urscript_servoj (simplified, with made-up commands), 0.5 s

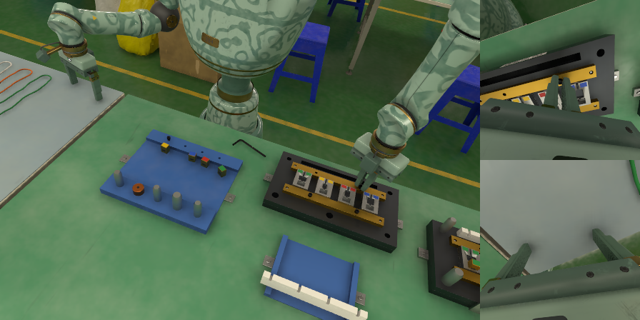R joints 6 -2 14 102 130 131 118, 359 -310 14, 0 0 -100, 0 -100 0, 110. L joints -51 120 -32 113 4 -7 -79, 170 519 56, 0 0 -100, 22 97 0, 8. Torso joints 431. Base. Camera 794 529 644, -59 -35 -73, -60 80 11
right: servoj([0.0960, -0.0273, 0.2434, 1.7835, 2.2748, 2.2845, 2.0597])
right: rq_move(0)
left: servoj([-0.8910, 2.0889, -0.5526, 1.9731, 0.0777, -0.1306, -1.3726])
left: rq_move(237)
set_torso([0.431])
set_base([0.000, 0.000, 0.0000])

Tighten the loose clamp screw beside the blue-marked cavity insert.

left: servoj([-0.8175, 2.0369, -0.5718, 1.9740, 0.5409, -0.1476, -0.8776])
left: rq_move(221)
set_base([0.000, 0.000, 0.0003])
